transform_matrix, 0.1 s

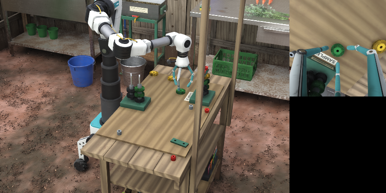R 585 -175 58, 0 0 -100, -4 100 0, 73, tips 0 -43 199, 38 22 200, -37 22 200. Base. Camera 1269 -2302 1290, -34 79 -51, 92 40 0
matrix: -0.999 -0.041 -0.002 0.585 -0.041 0.999 0.001 -0.175 0.002 0.001 -1.000 0.058; gripper: 0.073; thumb: 0.000 -0.043 0.199; index: 0.038 0.022 0.200; middle: -0.037 0.022 0.200
base: 0.000 0.000 0.000

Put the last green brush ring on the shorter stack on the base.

matrix: -0.999 -0.041 0.000 0.585 -0.041 0.999 0.001 -0.175 0.000 0.001 -1.000 0.054; gripper: 0.074; thumb: 0.000 -0.044 0.199; middle: -0.038 0.022 0.200
